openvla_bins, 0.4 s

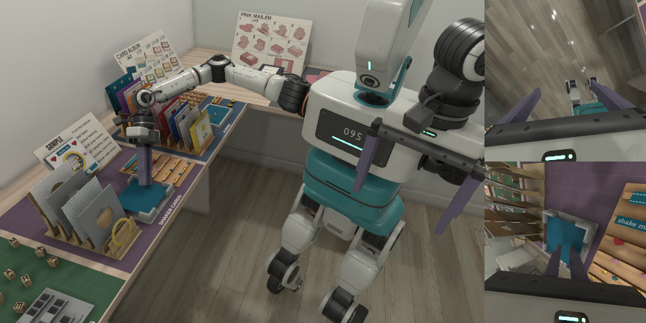R -305 63 1032, 3 100 -2, 22 1 97, 20. L 261 70 550, -4 78 62, -76 -43 49, 128. Base. Camera 1603, 4 -78 -62

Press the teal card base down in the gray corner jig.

127 134 133 128 128 128 40 128 128 128 128 128 128 255 128 128 128
